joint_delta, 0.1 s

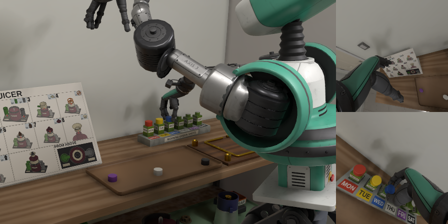R joints 87 59 -94 62 72 -44 33, 643 -494 85, 0 0 -100, 94 -34 0, 23, tips 14 25 124, 24 65 126, 4 63 124, -10 43 56, -22 42 51. L joints 113 -1 -52 52 50 -104 41, 598 -13 492, 0 0 -100, -100 0 0, 96, tips 15 12 123, 21 -106 124, 4 -106 125, -13 -107 122, -28 -104 102. Torso joints 246. Base. Camera -231 1146 637, 45 -85 -27, -87 -48 4

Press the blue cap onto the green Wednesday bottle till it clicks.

R499500500500500499499502t500499499i500502499m500502499r500499500l501499501 B500500500
